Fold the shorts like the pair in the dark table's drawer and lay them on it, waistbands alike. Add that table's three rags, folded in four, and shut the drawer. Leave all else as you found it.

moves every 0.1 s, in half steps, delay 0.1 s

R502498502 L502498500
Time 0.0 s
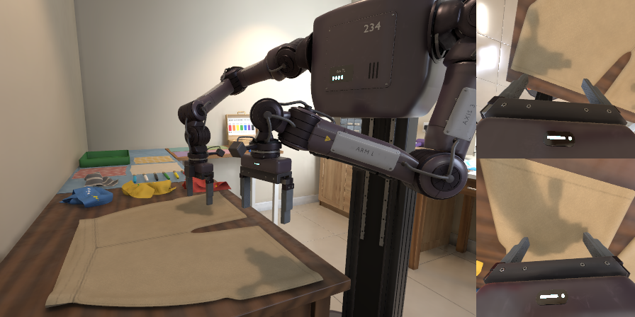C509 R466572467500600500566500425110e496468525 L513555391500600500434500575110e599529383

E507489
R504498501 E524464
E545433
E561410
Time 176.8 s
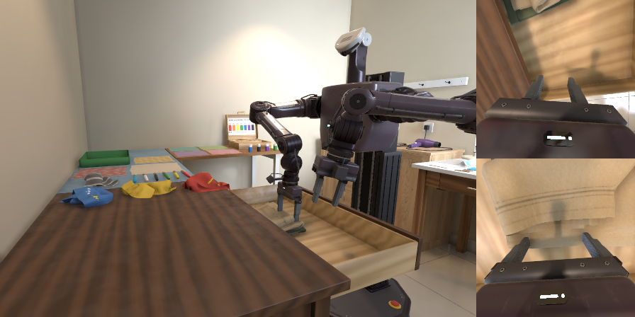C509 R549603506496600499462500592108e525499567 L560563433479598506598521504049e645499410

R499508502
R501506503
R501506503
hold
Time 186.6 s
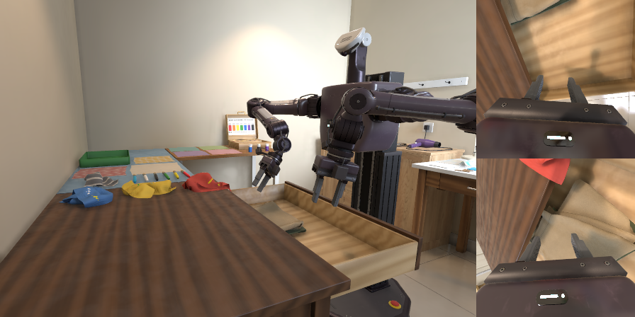C509 R517576519447577464537559571062e524493609 L560563433479597506598521504049e645499410

R491488522479520498500e516502546
R491488522479518498497
R488488523479518498500
R490492524479520498497
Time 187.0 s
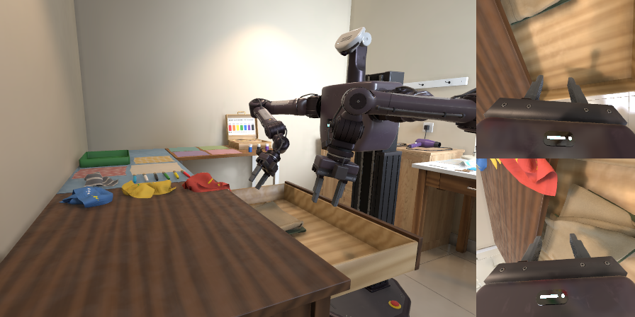C509 R514574525442571460549569552053e528493621 L560563433479598506598521504049e645499410

R490492524479520498500
R491492522479518498500
R491492522479516498500
R491492522482516497497
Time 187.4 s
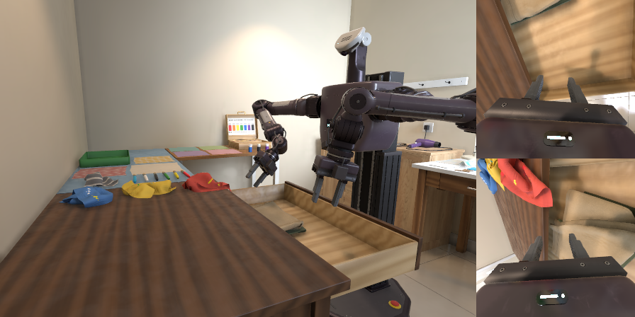C509 R512572530438566458557575533050e534495630 L560563433479598506598521504049e645499411

R493494517486514498500
R497496512489510500500
hold
hold
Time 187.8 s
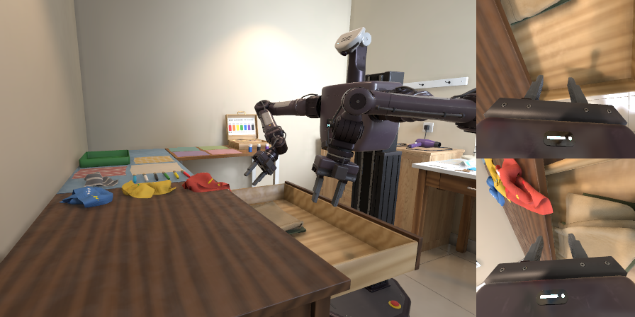C509 R511572532436564458559576525050e537495634 L560563433479598506598521504049e645499411

hold
R496504500498504504500
R491510501499508508500e488512482
R489516500500512511500e483522473
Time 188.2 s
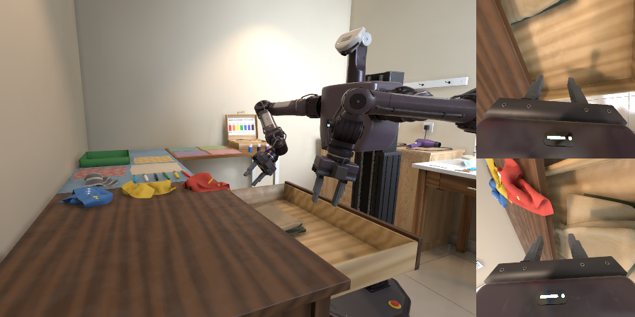C509 R510573531433562459558578523050e535496633 L560563433479598506598521504049e645499411

R487520499499516513500
R483520499500520515500
R482520501499520517500
R482518501499520519500
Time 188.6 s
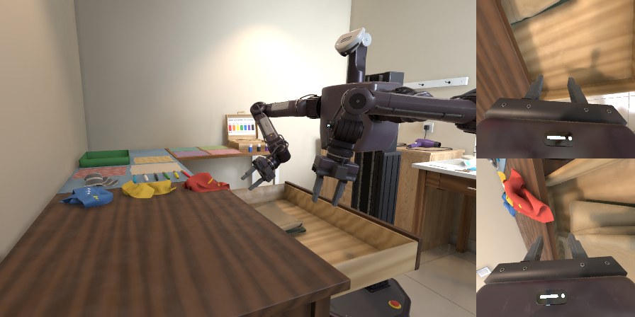C509 R506578531421554470552584515050e527497617 L560563433479598506598521504049e645499410

R480516502499522519500
R481514503499522517500
R483512504499520517500e492516442
R481508503499520517500
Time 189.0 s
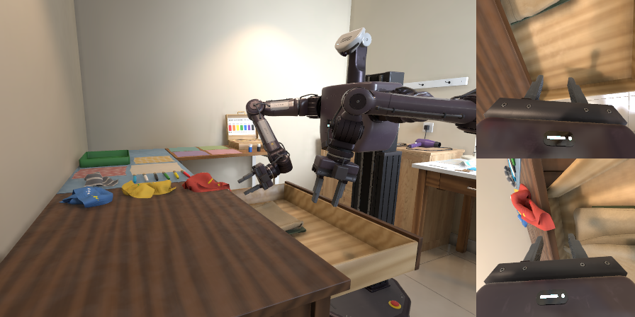C509 R501581531411542483541591507050e522496597 L560563433479598506598521504049e645499410

R481506503497520516500
R483504504498516514500
R482502501500512511500
R482502501
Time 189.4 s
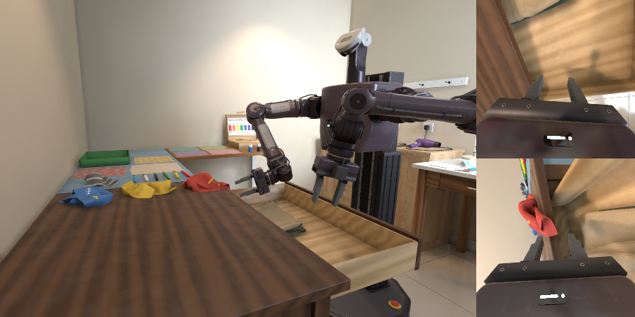C509 R496582531405531495531595502050e522501590 L560563433479598506598521504049e645499411

R482502501
R481500503500500500500
R481502503
R482502501
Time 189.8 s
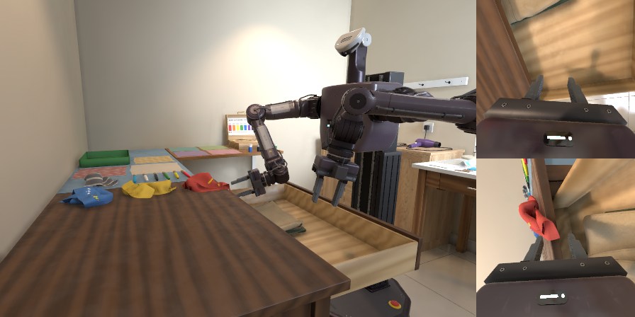C509 R492583531405531495531595502050e522502592 L560563433479597506598521504049e645499411

R484500502
R486500503
R490500502
R496498500
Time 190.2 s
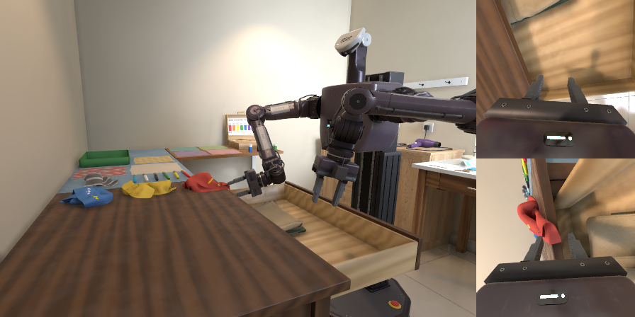C509 R489583531405531495531595502050e522503594 L560563433479598506598521504049e645499410

hold
hold
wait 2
R495494502
R490488502
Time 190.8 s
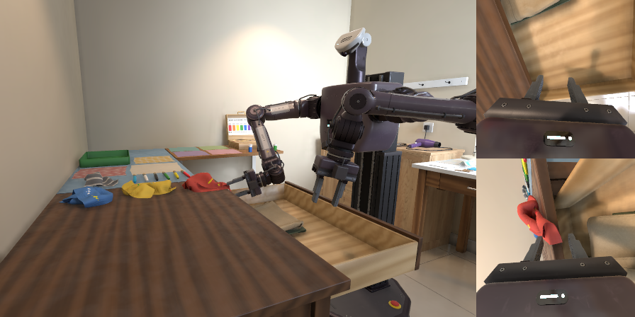C509 R488583531405531495531595502050e522503594 L560563433479598506598521504049e645499410

R490486502
R493488501500500500488
R497490501
R503494503500500500476
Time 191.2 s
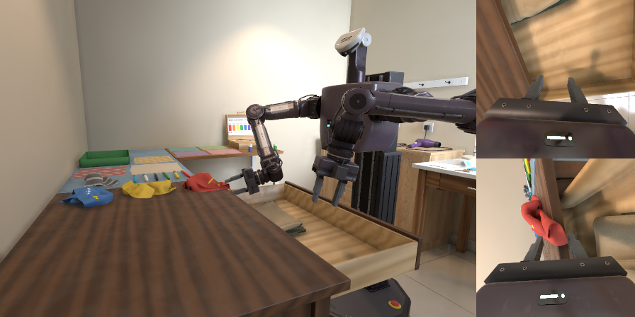C509 R487580531405531495531595502050e522502597 L560563433479598506598521504049e645499410

R506498502
R506502502499500502464
R506502502
R506500500500500500460
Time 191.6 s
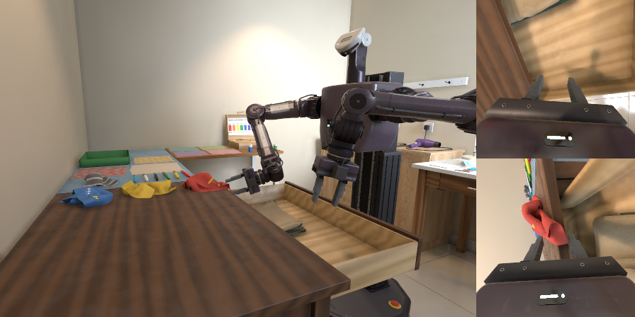C509 R488580531405531495531595502035e522502595 L560563433479598506598521504049e645499410

R506500502500500500460
R503502503500500500472
hold
hold
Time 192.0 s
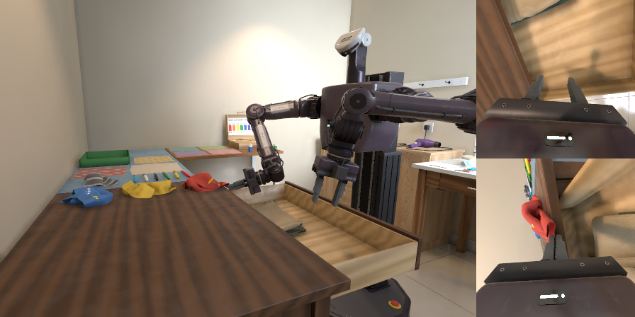C509 R488581531405531495531595502002e522502595 L560563433479597506598521504049e645499411

hold
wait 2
R501498503
R501492503e501498507 L501490503e496492500
R499478502e501484507 L501478503e496480500
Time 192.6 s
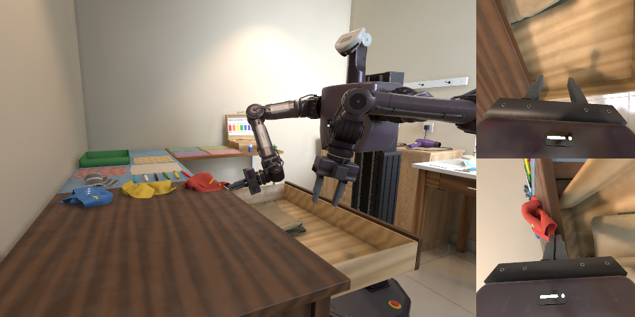C509 R488580531405531495531595502002e522501596 L560562433479597506598521504049e645498410

R502464501e502472505 L501464503e496470500
R504454502e501466507 L501454503e494466500
R501460503e502470505 L502460501e494468500
R499468502e501472503 L501468503e496472500
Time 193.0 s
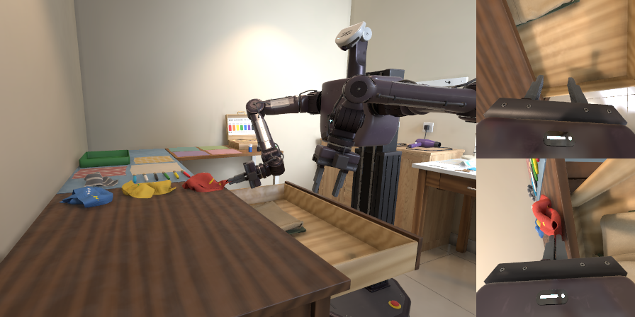C509 R488571531405531495531595502002e522494597 L560553433479597506598521504049e645491410

R501466503e502470501 L501466503e496468500
R501464503e502470501 L501464503e496466500
R501466503e501472503 L501464503e496468500
R501466503e501472503 L503466503e496470500
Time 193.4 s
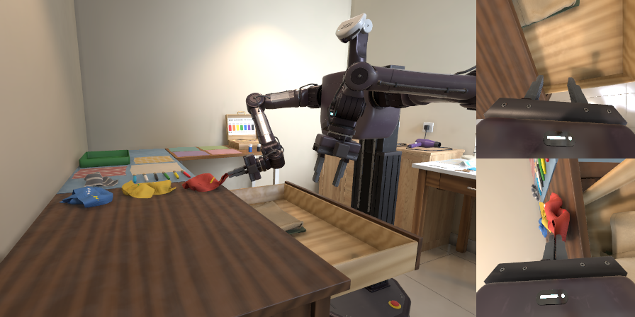C509 R488563531405531495531595502002e522486597 L560546433479597506598521504049e645483410

R501470503e502474501 L502470501e496472500
R501472503e500474500 L502470501e496472500
R502468501e502472501 L501466503e496470500
R502464501e502470501 L501464503e496468500
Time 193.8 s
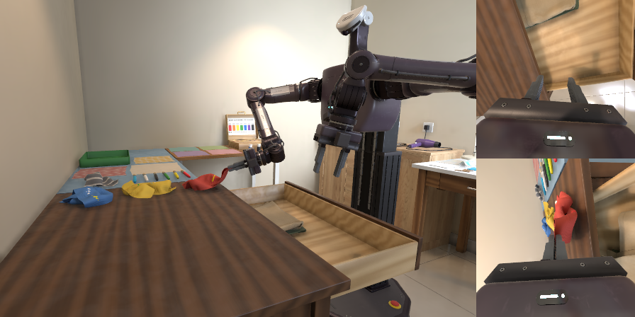C509 R488556531405531495531595502002e522479597 L560538433479597506598521504049e645476410

R501462503e501468503 L501462503e494466500
R501464503e502468501 L501464503e494466500
R501468503e501470498 L501468503e496468500
R501478503e500476494 L501476503e496470500
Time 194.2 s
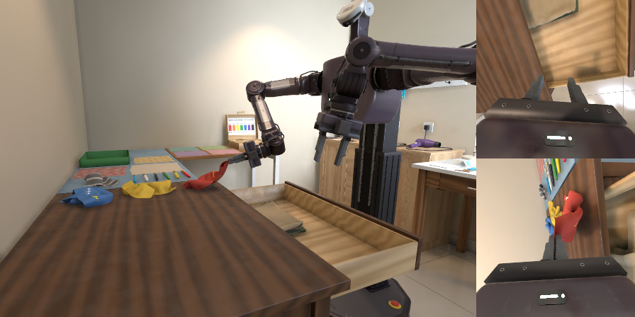C509 R488549531405531495531595502002e522471596 L560532433479598506598521504049e645469410

R501490503e502488496
hold
hold
hold
